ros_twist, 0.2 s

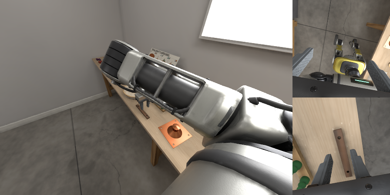R 494 -306 904, 0 0 -100, 1 100 0, 36. L 305 152 1414, 0 0 -100, 0 -100 0, 110. Base. Head -35 40. Camera 110 -49 1371, 63 -44 -64, -57 -82 0

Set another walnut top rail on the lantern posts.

right_twist: {linear: {x: 0.006, y: 0.001, z: -0.003}, angular: {x: 0.00, y: 0.00, z: 0.00}}
right_gripper: {position: 0.036}
left_twist: {linear: {x: 0.000, y: 0.000, z: 0.000}, angular: {x: 0.00, y: 0.00, z: 0.00}}
left_gripper: {position: 0.110}
cmd_vel: {linear: {x: 0.000, y: 0.000}, angular: {z: 0.00}}
head: {pan: 0.00, tilt: 0.00}
